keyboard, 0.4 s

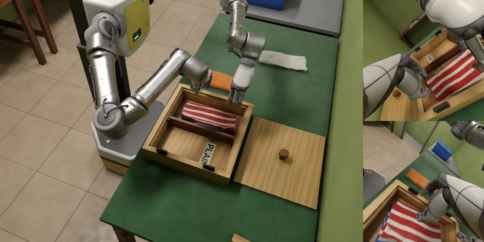R 85 929 933, 0 100 1, 37 -1 93, 50, tips 13 18 134, 25 84 135, 7 84 135, -11 84 132. L 229 923 875, -1 100 -6, 37 6 93, 30, tips 15 -28 134, 25 -74 136, 6 -74 135, -11 -74 131. Base. Camera 1064, 1 77 63, 100 -1 0

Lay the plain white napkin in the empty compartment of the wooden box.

R> d34 r10 w56 x1 L> d35 r9 w59 i1 x1
